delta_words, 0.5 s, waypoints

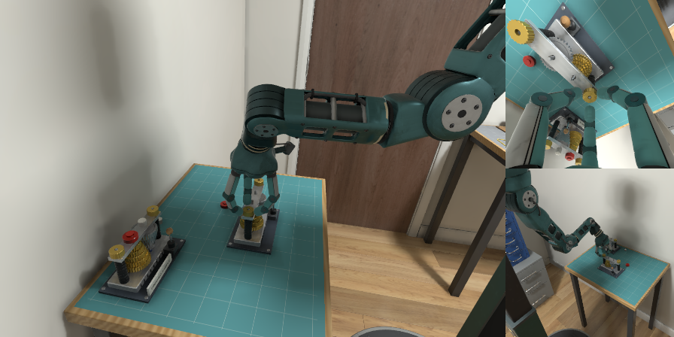R 0 351 496, -8 100 1, 11 2 -99, 29, tips 0 -23 152, 19 11 152, -20 11 152. Base. Camera 461, 1 47 88, 100 -3 0

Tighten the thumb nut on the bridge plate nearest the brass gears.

R right 1 down 1 away 1 tipaway 5 ccw 58 tipright 1 open 1t500501500i500500500m500500500
